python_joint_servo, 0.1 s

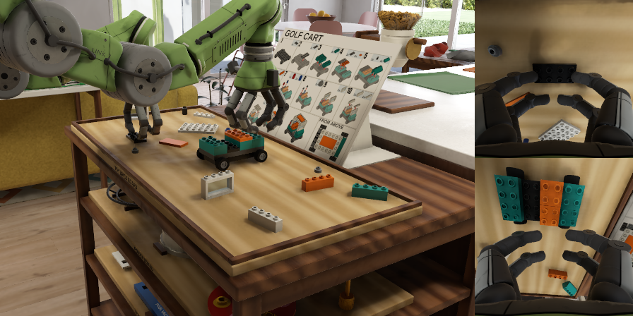R joints -12 18 36 61 115 153 119, 574 -92 95, 0 0 -100, 99 14 0, 32, tips 19 -24 130, 18 24 130, -18 21 130, -18 -21 130. L joints 0 -25 60 75 125 141 33, 437 197 28, 0 0 -100, 5 100 0, 47, tips 19 32 133, 18 -31 131, -18 -13 126, -18 13 126. Torso joints 754. Base. Camera -14 -950 404, 50 80 -34, 85 -53 1
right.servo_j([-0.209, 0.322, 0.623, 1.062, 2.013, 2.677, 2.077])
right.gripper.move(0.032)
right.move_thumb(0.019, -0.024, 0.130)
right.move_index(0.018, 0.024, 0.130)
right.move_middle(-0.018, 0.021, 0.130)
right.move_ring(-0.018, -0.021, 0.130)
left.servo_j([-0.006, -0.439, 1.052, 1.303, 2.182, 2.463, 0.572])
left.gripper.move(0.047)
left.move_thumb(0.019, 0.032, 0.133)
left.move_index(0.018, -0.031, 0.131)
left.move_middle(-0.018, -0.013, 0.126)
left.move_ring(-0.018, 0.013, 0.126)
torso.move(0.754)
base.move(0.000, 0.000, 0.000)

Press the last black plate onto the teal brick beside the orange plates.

right.servo_j([-0.116, 0.354, 0.660, 0.961, 2.080, 2.597, 1.696])
right.gripper.move(0.029)
right.move_thumb(0.019, -0.023, 0.130)
right.move_index(0.018, 0.023, 0.130)
right.move_middle(-0.018, 0.022, 0.130)
right.move_ring(-0.018, -0.022, 0.130)
left.servo_j([-0.025, -0.447, 1.144, 1.265, 2.111, 2.556, 0.519])
left.gripper.move(0.032)
left.move_thumb(0.019, 0.022, 0.127)
left.move_index(0.018, -0.018, 0.126)
left.move_middle(-0.018, -0.010, 0.125)
left.move_ring(-0.018, 0.010, 0.125)
